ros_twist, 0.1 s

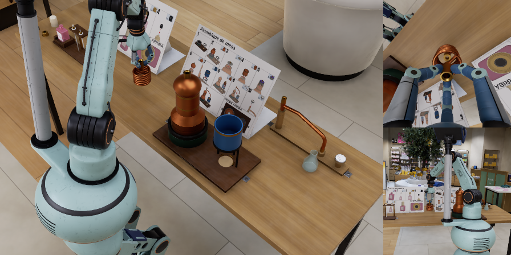R 393 291 170, 0 1 -100, 93 37 0, 17, tips 0 -17 145, 14 8 145, -14 8 145. Base. Camera -460 -861 1307, 48 48 -73, 71 -71 0

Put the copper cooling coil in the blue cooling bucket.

twist: {linear: {x: 0.037, y: -0.202, z: 0.073}, angular: {x: 0.01, y: 0.02, z: -1.16}}
gripper: {position: 0.003}
thumb: {thumb_x: 0.000, thumb_y: 0.000, thumb_z: 0.000}
index: {index_x: 0.000, index_y: 0.000, index_z: 0.000}
middle: {middle_x: 0.000, middle_y: 0.000, middle_z: 0.000}
cmd_vel: {linear: {x: 0.000, y: 0.000}, angular: {z: 0.00}}
